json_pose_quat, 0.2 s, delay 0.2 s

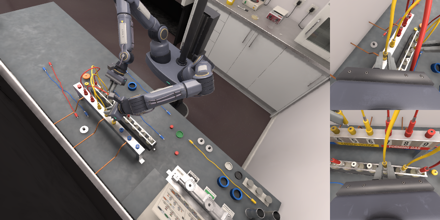R 581 -77 133, 69 12 -71, 17 -99 0, 11. L 685 52 193, 31 -63 -71, -90 -44 0, 11. Base. Camera 904 463 956, -49 -24 -84, -67 72 18
{"right": {"position": [0.581, -0.077, 0.133], "rotation": [0.033, -0.921, -0.080, -0.380], "gripper": 0.011}, "left": {"position": [0.685, 0.052, 0.193], "rotation": [0.202, 0.783, -0.491, 0.323], "gripper": 0.011}, "base": [0.000, 0.000, 0.000]}

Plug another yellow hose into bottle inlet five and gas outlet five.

{"right": {"position": [0.581, -0.078, 0.128], "rotation": [0.032, -0.918, -0.081, -0.386], "gripper": 0.000}, "left": {"position": [0.685, 0.051, 0.186], "rotation": [0.204, 0.781, -0.491, 0.328], "gripper": 0.000}}
